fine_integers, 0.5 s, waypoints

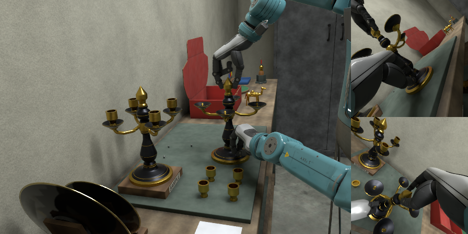R 434 -14 236, -1 0 -100, 100 -10 -1, 12, tips 15 28 125, 15 65 125, 6 45 62. L 404 20 48, 41 -49 -77, -49 59 -64, 0, tips 15 -41 124, 22 -51 125, 4 -49 125. Camera 288 810 408, 34 -89 -30, -94 -33 -8
43431,-1367,23591,-23225,-21041,84,1180,1535,2813,12463,1491,6516,12541,640,4469,6248,40415,2009,4811,-9269,25926,-9388,0,1490,-4055,12368,2161,-5054,12512,396,-4903,12508

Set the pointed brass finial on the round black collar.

43340,-1331,23665,-29617,-10358,78,0,1824,4227,12041,1686,5087,12145,638,4476,6248,40391,2014,4769,-9269,25932,-9391,0,1591,-4399,12316,2099,-4841,12440,400,-4872,12497
